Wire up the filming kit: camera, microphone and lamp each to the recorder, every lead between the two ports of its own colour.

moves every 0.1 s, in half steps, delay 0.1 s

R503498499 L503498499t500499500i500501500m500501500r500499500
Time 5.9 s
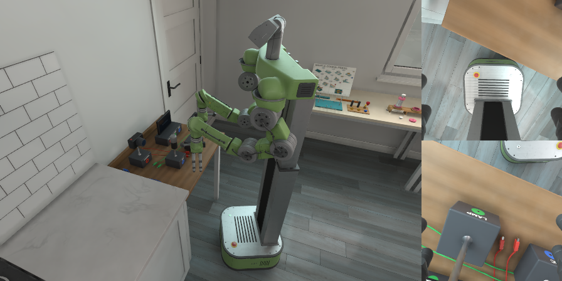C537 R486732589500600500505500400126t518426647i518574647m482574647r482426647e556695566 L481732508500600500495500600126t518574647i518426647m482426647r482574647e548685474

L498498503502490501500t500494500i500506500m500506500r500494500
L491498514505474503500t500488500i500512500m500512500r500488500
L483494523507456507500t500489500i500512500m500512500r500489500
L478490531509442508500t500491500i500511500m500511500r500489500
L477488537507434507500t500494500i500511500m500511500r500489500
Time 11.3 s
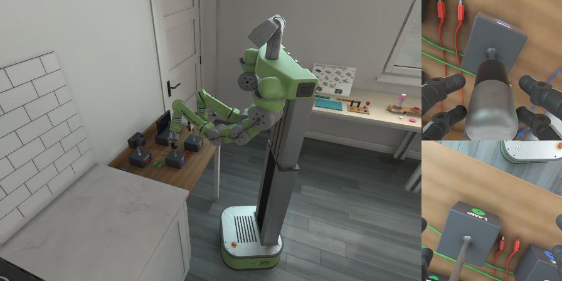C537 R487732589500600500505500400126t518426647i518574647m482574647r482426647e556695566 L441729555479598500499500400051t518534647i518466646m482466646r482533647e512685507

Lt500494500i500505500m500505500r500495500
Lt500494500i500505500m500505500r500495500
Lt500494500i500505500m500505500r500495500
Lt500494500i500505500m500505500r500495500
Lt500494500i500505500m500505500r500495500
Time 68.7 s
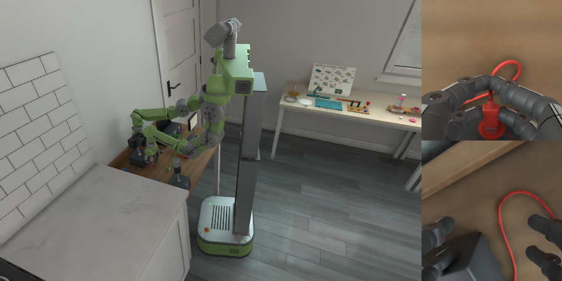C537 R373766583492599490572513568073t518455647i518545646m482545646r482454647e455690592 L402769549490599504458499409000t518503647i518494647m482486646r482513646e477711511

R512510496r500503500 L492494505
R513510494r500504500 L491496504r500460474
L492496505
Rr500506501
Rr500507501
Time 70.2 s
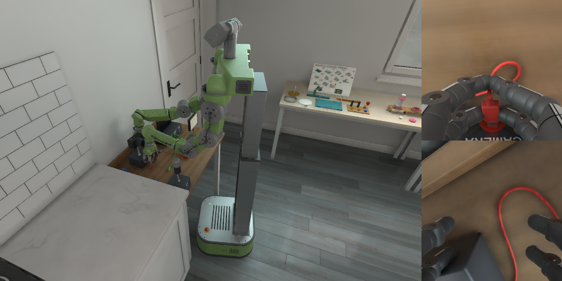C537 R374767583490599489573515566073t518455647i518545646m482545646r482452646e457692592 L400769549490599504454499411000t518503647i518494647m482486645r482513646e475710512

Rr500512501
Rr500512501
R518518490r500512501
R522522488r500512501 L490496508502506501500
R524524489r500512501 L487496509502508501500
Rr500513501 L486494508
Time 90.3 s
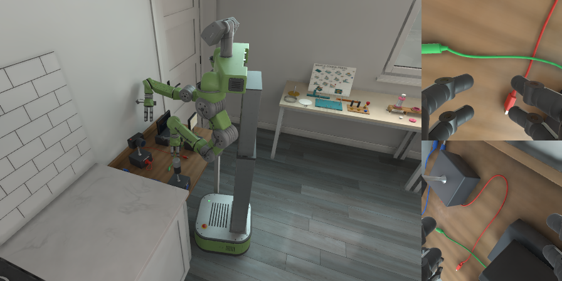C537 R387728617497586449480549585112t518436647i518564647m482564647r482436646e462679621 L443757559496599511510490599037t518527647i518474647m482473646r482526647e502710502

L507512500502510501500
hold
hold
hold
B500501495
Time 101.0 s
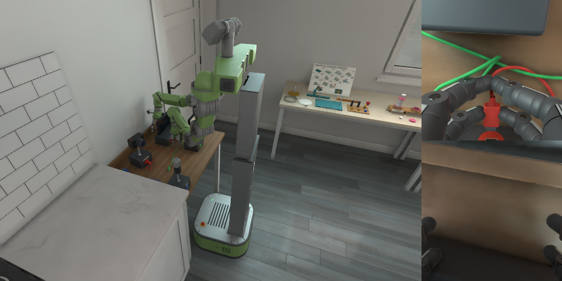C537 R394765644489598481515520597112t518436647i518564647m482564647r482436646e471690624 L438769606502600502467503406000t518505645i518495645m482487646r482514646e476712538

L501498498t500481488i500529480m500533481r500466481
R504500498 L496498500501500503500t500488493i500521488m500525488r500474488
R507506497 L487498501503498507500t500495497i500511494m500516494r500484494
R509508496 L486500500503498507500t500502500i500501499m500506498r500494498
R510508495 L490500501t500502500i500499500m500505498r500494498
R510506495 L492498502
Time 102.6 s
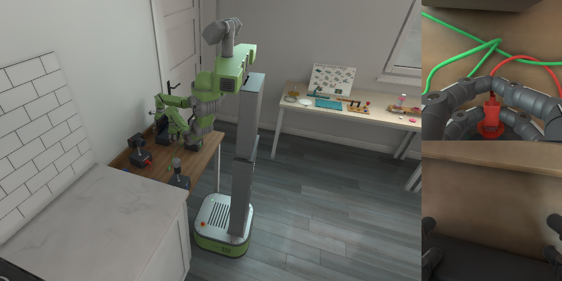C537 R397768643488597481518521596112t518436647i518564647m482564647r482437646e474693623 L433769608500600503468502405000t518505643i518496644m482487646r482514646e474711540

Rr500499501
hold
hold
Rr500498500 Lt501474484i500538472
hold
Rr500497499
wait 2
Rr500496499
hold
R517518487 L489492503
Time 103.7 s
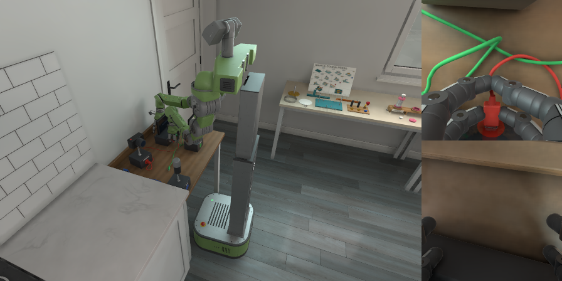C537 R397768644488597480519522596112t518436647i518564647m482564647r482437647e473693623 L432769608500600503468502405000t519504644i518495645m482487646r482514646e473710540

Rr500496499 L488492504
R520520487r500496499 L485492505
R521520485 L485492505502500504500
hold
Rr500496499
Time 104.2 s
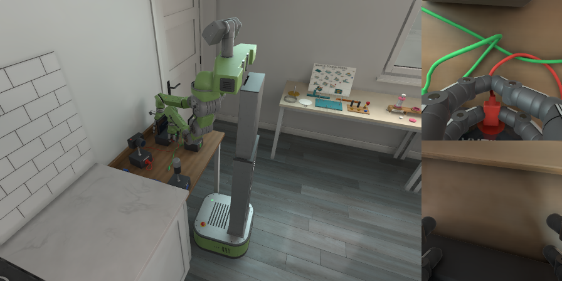C537 R397768644488597480519522596112t518436647i518564647m482564647r482436647e474693623 L432769608500600502468502405000t519504644i518495645m482487646r482514646e473710541

hold
hold
Rr500496500
hold
R514514490 L492492502t500483489i500528481m500532481r500468481
R508508491 L494494501t500504499i500503496m500509495r500491495
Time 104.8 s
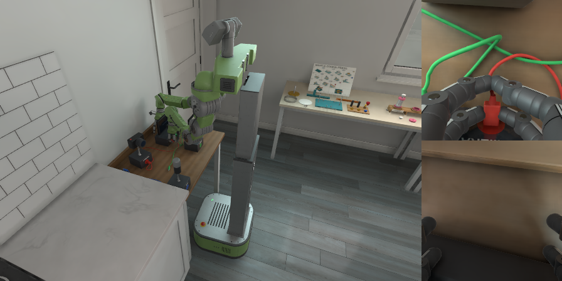C537 R398768643488597480519522596112t518436647i518564647m482564647r482436647e474693623 L432769608500600502468502405000t519504644i518495645m482487646r482514646e473710541

R503504492 L496496500t500521502i500481501m500489500r500510500
R498498496 L498496499t500522502i500475502m500485500r500514500
R497488501 L502498497i500478503m500484501r500515501
R498474503502500501500r500499499 L505500496i500489501m500491501r500508501
R503454514497508498500r500501500 Lm500498500r500502500
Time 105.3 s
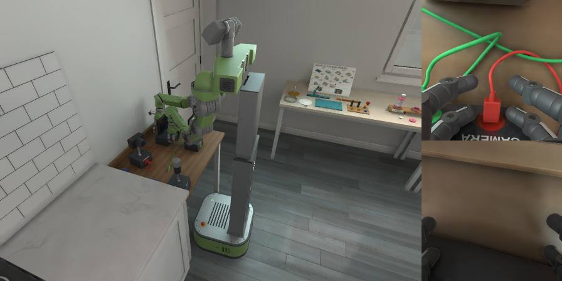C537 R397767644489598481517521596112t518436647i518564647m482564647r482433647e473692623 L432769608498600503468503405035t519526646i518475646m482474646r482526646e474711540

R510436530492516495500r500503500 L504498498i500499500m500501500
R520416543485528493500
R530400550481536493500 L504500498
R547394546478542498500 L504496498
R564394533475548503500 L505490496
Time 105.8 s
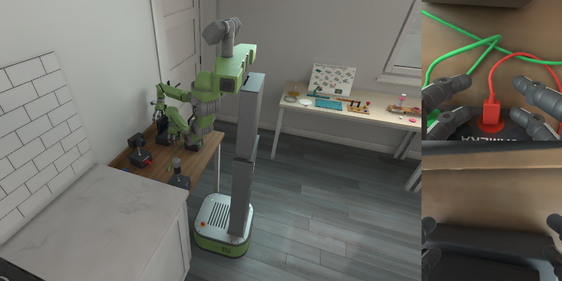C537 R400748653489596473536529588112t518436647i518564647m482564647r482436646e474686630 L432769608498600503468503405040t519528646i518472646m482472646r482528646e474711540

R585414497473546509500 L505480496
R597434459471542512500 L506472494
R595458425473534509500 L505468492500498500500
R581476409479524503500 L505470489501494498500
R563488412485514498500e567516438 L501468472506482494500e498500499
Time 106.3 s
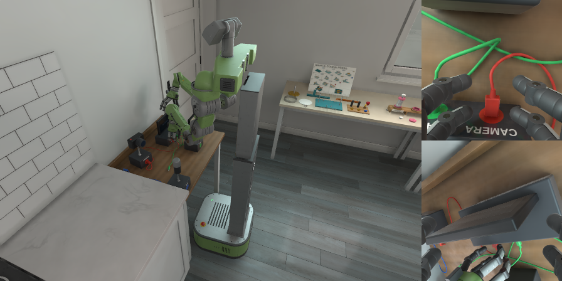C537 R422727649467586460563551558112t518436647i518564647m482564647r482436646e498692624 L433764607498600503468503405040t519528646i518472646m482472646r482528646e474711539

R546492427489506495500 L498462451508464491500
R529494450492502495500 L493472436508450491500
R519496470494500494500 L489486434505442492500
R512498484 L486496437502436494500
L482502442499436494500
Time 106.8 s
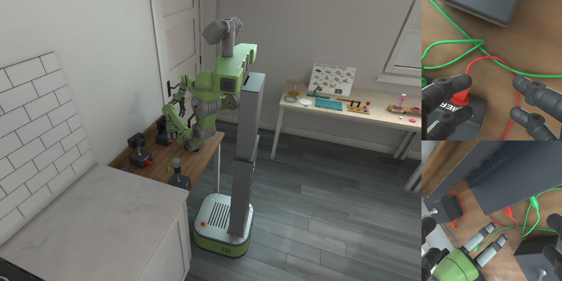C537 R433725633466583455569554549112t518436647i518564647m482564647r482436646e510695612 L432756595502599510504510401040t519528646i518472646m482472646r482528646e476714529

R502500497 L480506445498436496500
L479508447498436496500
L480508445498436496500
L479508444500436496500
L479508444500436496500
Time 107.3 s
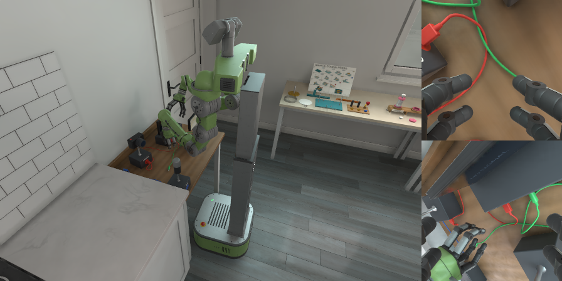C537 R434725632467583455569554549112t518436647i518564647m482564647r482436646e510695612 L427758580501599510561508421040t519528646i518472646m482472646r482528646e479717521

L477508446500436496500
L479510447501436498500
L481510448501438498500
L484506457501450498500
L488504471501466498500
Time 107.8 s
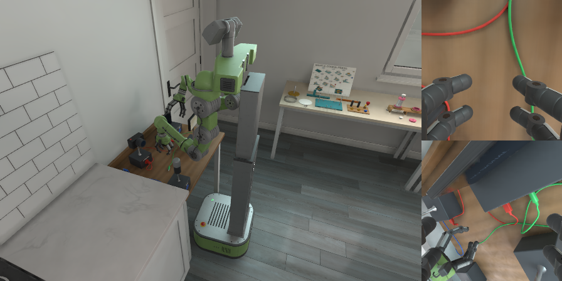C537 R434725632467583455569554549112t518436647i518564647m482564647r482436646e510695612 L421760565498599511595506471040t519528646i518472646m482472646r482528646e482719514

L495502485501482498500
hold
hold
hold
B495494500
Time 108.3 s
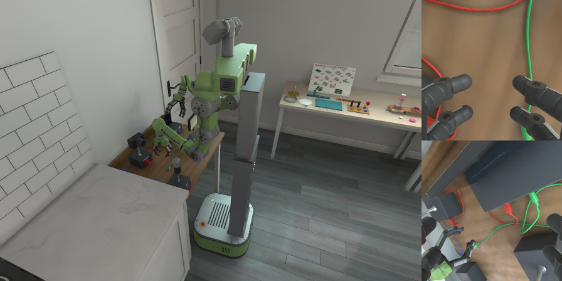C537 R434725632467583455569554549112t518436647i518564647m482564647r482436646e510695612 L419761561497599512599505487040t519528646i518472646m482472646r482528646e483719513

B485482500
B475471501
B470464501
B470464501
R505498503499500502500 L503498502499500502500 B474469501
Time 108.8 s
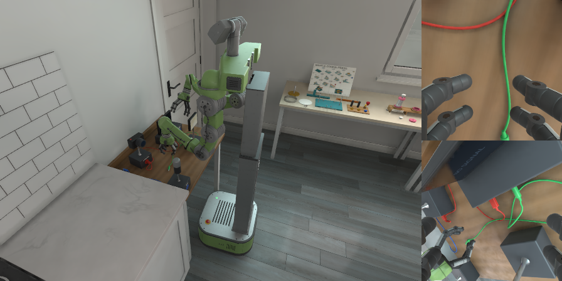C537 R445725639467583455569554549112t518436647i518564647m482564647r482436646e522695619 L431761568497599512599504487040t519528646i518472646m482472646r482528646e496719520

B483480500
R485502490
L486506489
hold
hold
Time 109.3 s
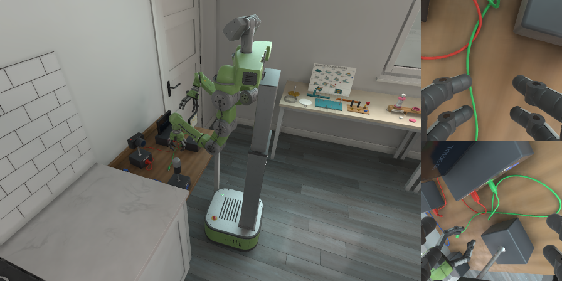C537 R456724646467582454568555549112t518436647i518564647m482564647r482436646e532695626 L442761575496599511599505487040t519528646i518472646m482472646r482528646e505719527

hold
hold
hold
hold
hold
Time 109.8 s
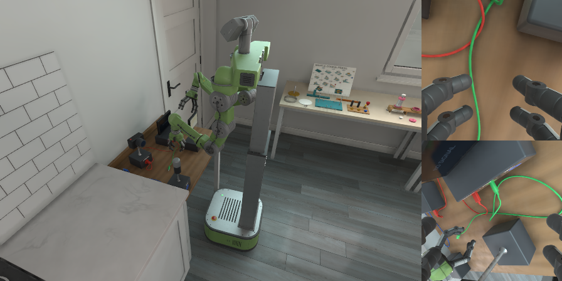C537 R456724646467582454568555549112t518436647i518564647m482564647r482436646e532695626 L442761575496599511599505487040t519528646i518472646m482472646r482528646e505719527

hold
L496498488501500498500
L494496475499500497500
L487496457498496496500
L476496437498490496500
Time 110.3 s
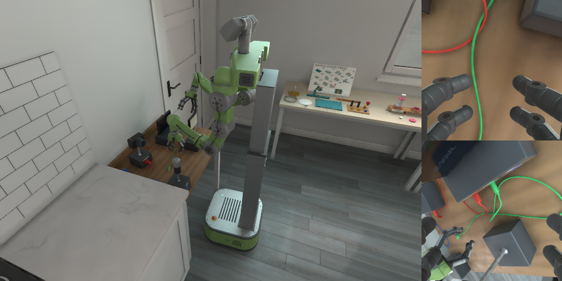C537 R455725646467583454568554549112t518436647i518564647m482564647r482436646e532695626 L440761573498599512599504487040t519528646i518472646m482472646r482528646e505719527

L467496418498484496500
L463500406495480497500
L466504415494482498500
L472506433496484500500
L484510457497490501500
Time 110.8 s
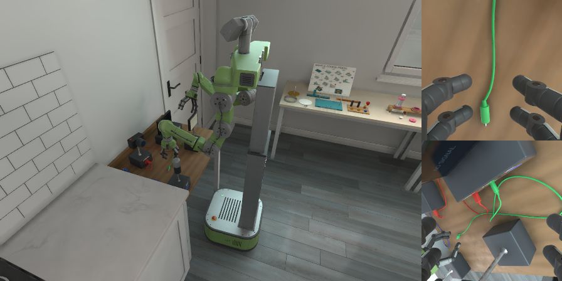C537 R455725646467583454568554549112t518436647i518564647m482564647r482436646e532695626 L432761552500600509600500501040t519528646i518472646m482472646r482528646e503719524

L494512480497496501500
L500508493
hold
L501500498
L501500498
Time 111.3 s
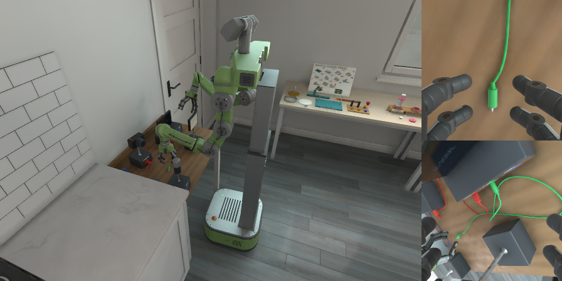C537 R455725646467583454568554549112t518436647i518564647m482564647r482436646e532695626 L429763546500600507600500505040t519528646i518472646m482472646r482528646e502719523

L501502498t500498500i500502500m500502500r500498500
L503512499500498500500t500495500i500504500m500504500r500495500
L504524500i500504500m500504500
L504534500t500496500i500504500m500504500r500496500
L503538499t500496500i500504500m500504500r500496500
L501534498t500496500i500504500m500504500r500496500
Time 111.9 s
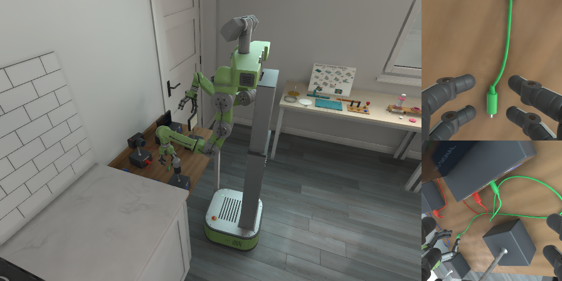C537 R455725646467583454568554549112t518436647i518564647m482564647r482436646e532695626 L430768546500600507600500506031t519523646i518476646m482476646r482524646e503720523

L501530498502498501500i500504499m500504499r500496499
L501522498t500489496i500517494m500517494r500483494
L503516499t500498499i500503499m500503499r500497499
L503508499t500492498i500511497m500511497r500489497
Lt500505503i500493504m500493504r500507504
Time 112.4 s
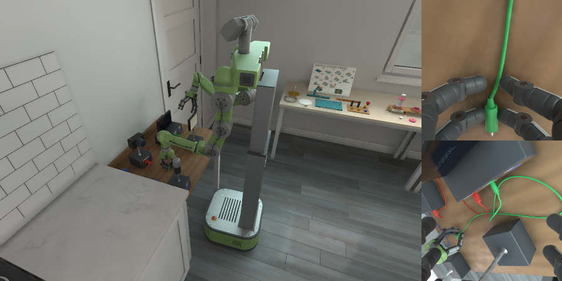C537 R455725646467583454568554549112t518436647i518564647m482564647r482436646e532695626 L429776546499600507600500507010t519514644i518488643m482487643r482513643e504720522

L503506499t500505502m500492504r500509504
Lt500506502i500492503m500491504r500510504
Lt500500501i500499501r500509504
Lt500495500i500505500m500495503r500505503
Lt500494500m500496502r500504502
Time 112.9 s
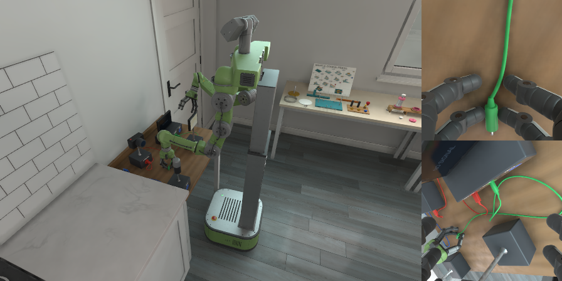C537 R455725646467583454568554549112t518436647i518564647m482564647r482436646e532695626 L429775546499600507600501507021t519519647i518482647m482486645r482514645e504720523

Lt500494500i500506500
Lt500494500i500506500
Lt500494500i500506500
Lt500494500i500506500
Lt500494500i500506500
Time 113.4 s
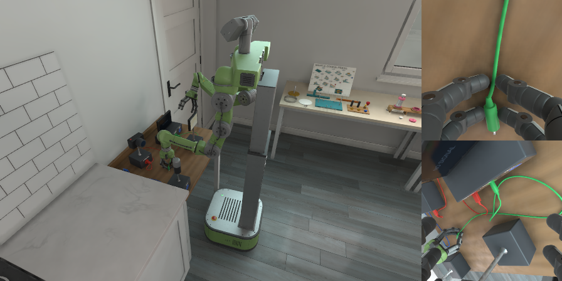C537 R455725646467583454568554549112t518436647i518564647m482564647r482436646e532695626 L429775546499600507600501507003t519510647i518490647m482486645r482514645e504720523

Lt500493499i500507499
Lt500492499i500508499
Lt500491496i500511495m500505499r500495499
L504510498498500499500t500481490i500525486m500520492r500481492
Lt500473484i500537476m500532484r500469484
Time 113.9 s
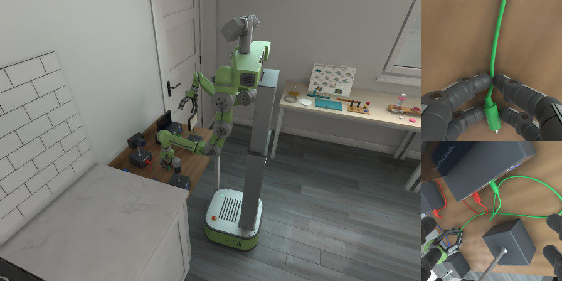C537 R455724646467583454568554549112t518436647i518564647m482564647r482436646e532695626 L429775546499600508600500507000t519507649i518492649m482485646r482515646e504720522

Lt500471482i500539474m500531482r500469482
hold
L504504498r500470483
L504496498t500472483
L504486498
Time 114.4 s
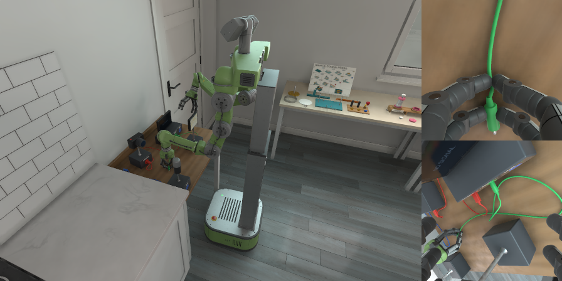C537 R455725646467583454568554549112t518436647i518564647m482564647r482436646e532695626 L429775546499600507600500507000t519506648i518492648m482489645r482512645e504720523

L503472499
L503466499
L503466499
L501476498
L500490500
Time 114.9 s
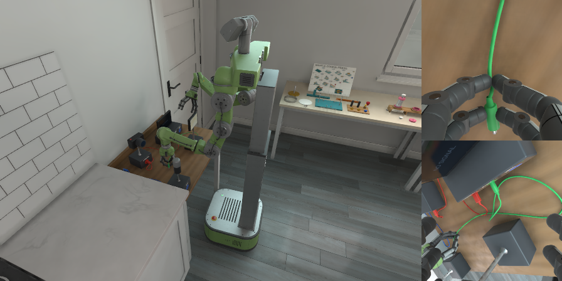C537 R455724646467583454568554549112t518436647i518564647m482564647r482436646e532695626 L430769546499600507600500507000t519506648i518493648m482489645r482512645e504720523

hold
hold
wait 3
L503498499
hold
L503500499
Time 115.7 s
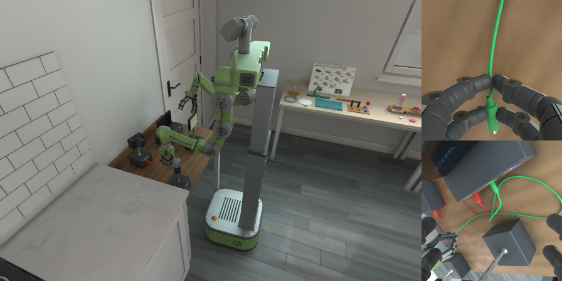C537 R455725646467583454568554549112t518436647i518564647m482564647r482436646e532695626 L430767546500600507600500507000t519506648i518493648m482489645r482512645e503719523

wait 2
L518492505500512500500
L536486513501526498500t500471482i500539473m500531482r500469482
L554482522500542496500
L567480528499552494500
L573482530497556493500
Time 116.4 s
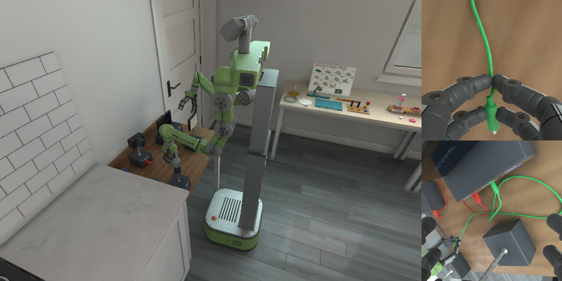C537 R455725646467583454568554549112t518436647i518564647m482564647r482436646e532695626 L435766548501600507600499494000t519506648i518493648m482489645r482512645e507720522

L572486529497556493500
L572490529499556494500
L573492530499556494500
L572492531499556494500
L572494531497556493500
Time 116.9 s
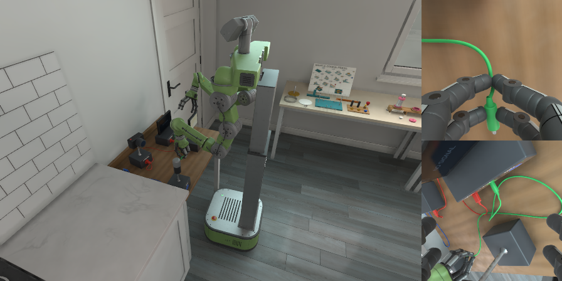C537 R455725646467583454568554549112t518436647i518564647m482564647r482436646e532695626 L456761557509600501580494440000t519506648i518493648m482489645r482512645e516718520

L572496531497556493500
L571496533498556496500
L571498533499556497500
L569500534499556497500
L566502537500556500500
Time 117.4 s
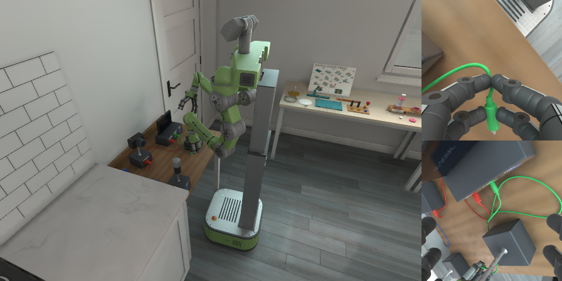C537 R455725646467583454568554549112t518436647i518564647m482564647r482436646e532695626 L476760566511599493537489408000t519506648i518493648m482489645r482512645e520716516

L564502540503556502500
L559506544506556502500
L555510548509556501500
L546520550512554500500
L538528552513552499500
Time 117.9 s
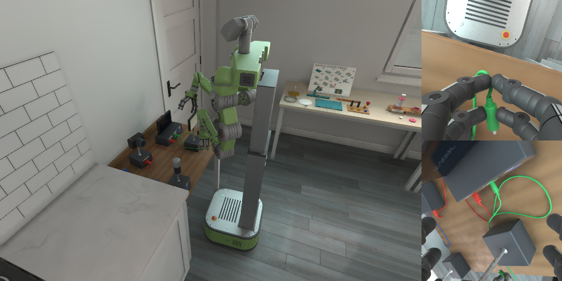C537 R455725646467583454568554549112t518436647i518564647m482564647r482436646e532695626 L492762578504600491485492401000t519506648i518493648m482489645r482512645e519716514

L525530546511542497500
L510528537508532498500
L497518524506518499500
L490508512503508499500
hold
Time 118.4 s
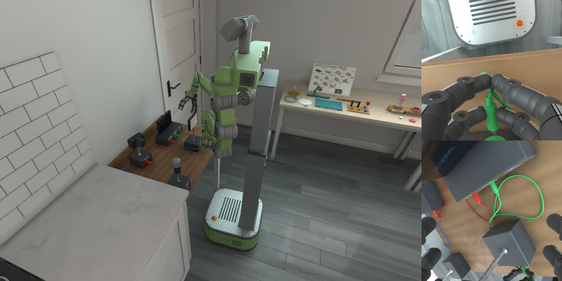C537 R455725646467583454568554549112t518436647i518564647m482564647r482436646e532695626 L497769590503600497452499412000t519506648i518493648m482489645r482512645e517719519

L498500499
hold
hold
L493500500
L487500501
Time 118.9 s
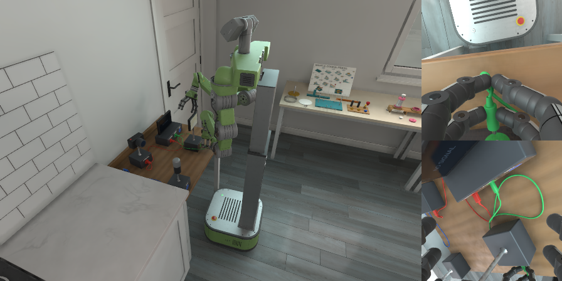C537 R455725646467583454568554549112t518436647i518564647m482564647r482436646e532695626 L495770591503600498451500413000t519506648i518493648m482489645r482512645e517719519

L487500501
L492498502502500501500
L493498503
L494498501
L494500501
